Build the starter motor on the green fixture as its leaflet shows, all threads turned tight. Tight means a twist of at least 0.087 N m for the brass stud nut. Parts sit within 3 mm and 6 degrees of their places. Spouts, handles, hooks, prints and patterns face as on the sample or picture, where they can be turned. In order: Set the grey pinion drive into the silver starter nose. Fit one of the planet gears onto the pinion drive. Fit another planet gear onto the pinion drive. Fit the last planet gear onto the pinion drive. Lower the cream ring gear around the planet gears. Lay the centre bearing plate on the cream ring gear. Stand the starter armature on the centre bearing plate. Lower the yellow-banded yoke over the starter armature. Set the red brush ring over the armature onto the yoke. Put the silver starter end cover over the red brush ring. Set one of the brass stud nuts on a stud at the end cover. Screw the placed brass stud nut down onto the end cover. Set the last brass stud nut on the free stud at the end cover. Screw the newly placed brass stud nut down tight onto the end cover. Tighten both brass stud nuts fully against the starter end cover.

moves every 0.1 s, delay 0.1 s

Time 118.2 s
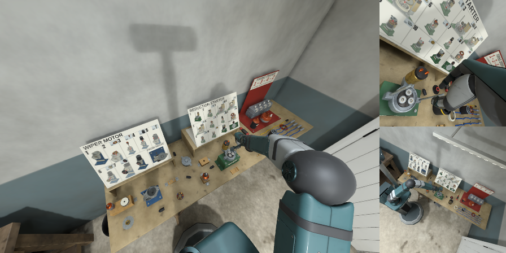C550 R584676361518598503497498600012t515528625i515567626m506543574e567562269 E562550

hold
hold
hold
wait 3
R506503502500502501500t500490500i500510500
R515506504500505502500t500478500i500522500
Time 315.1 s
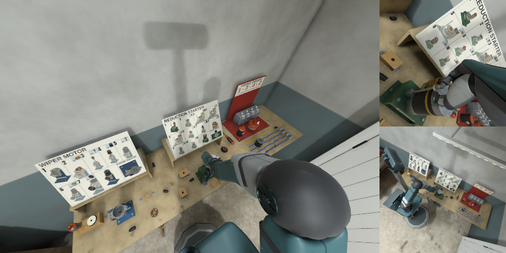C550 R535683329522597511455500589007t515533624i515565626m507544574e545552260 E562550

R501499516i501492499
R496500516i500496499
R492501508500498500500i500501500
R491503499i500503500
R493502494500498500500
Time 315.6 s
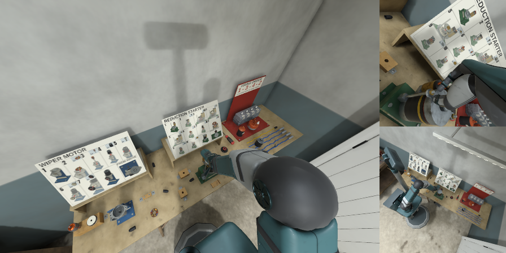C550 R532683334522597511453500589004t514533624i516559625m507544574e544554262 E562550

R494502494t501499501i499502501
R493501496500498500500t503499501
R492500498
R493500502t504503500
R494500503500499500500
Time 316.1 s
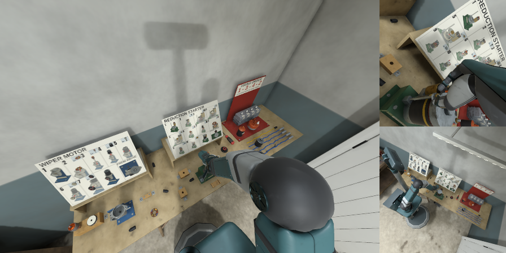C550 R529684333522597512451500587011t513527626i515561626m507544574e543554262 E562550

R494500496t505507499
R495500489501499500500t504509498
R500500484t503508498
R505500484t499502499
R509499492500502500500t498498500
